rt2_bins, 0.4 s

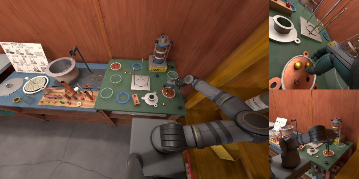R 441 -84 41, 0 0 -100, 67 74 0, 31, tips 13 18 104, 18 61 105, 3 62 106. Base. Camera 9 162 667, 54 3 -84, 6 -100 0

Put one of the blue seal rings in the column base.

0 122 150 147 128 128 157 114 128 122 128 128 134 128 128 133 128 128 128 128
